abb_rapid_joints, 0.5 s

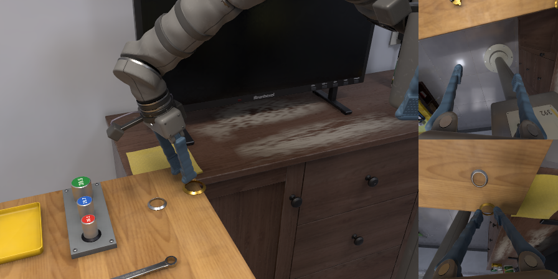R joints 115 -20 144 94 29 71 107, 483 -305 51, -28 3 -96, 17 -98 -8, 28. L joints 115 37 -82 129 -98 116 -150, 320 107 308, 0 0 -100, -43 -90 0, 124. Camera 747 386 561, -37 -78 -51, -90 43 0
T_ROB_R: MoveAbsJ [115.0,-20.5,143.7,93.6,28.8,71.2,107.0], vmax, fine, tool0;
T_ROB_R: g_MoveTo 27.6;
T_ROB_L: MoveAbsJ [115.4,37.2,-82.0,128.8,-98.3,116.4,-149.8], vmax, fine, tool0;
T_ROB_L: g_MoveTo 124.0;

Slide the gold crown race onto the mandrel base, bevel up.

T_ROB_R: MoveAbsJ [120.0,-17.0,147.4,110.3,57.9,60.1,94.9], vmax, fine, tool0;
